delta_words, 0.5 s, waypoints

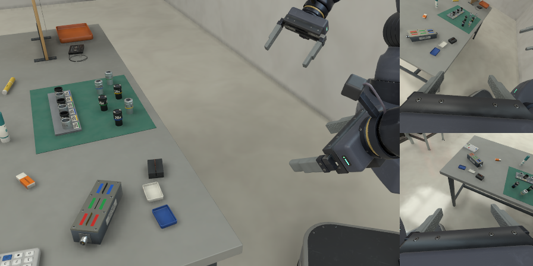R 236 380 981, -56 67 -49, -76 -17 63, 110. L 201 377 537, -42 60 67, 70 -25 67, 101. Camera 641, 0 55 84, 100 0 0

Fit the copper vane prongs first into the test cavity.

R down 1 away 1 tipaway 0 L left 70 down 33 away 63 tipnear 4 ccw 11 tipright 2 close 9
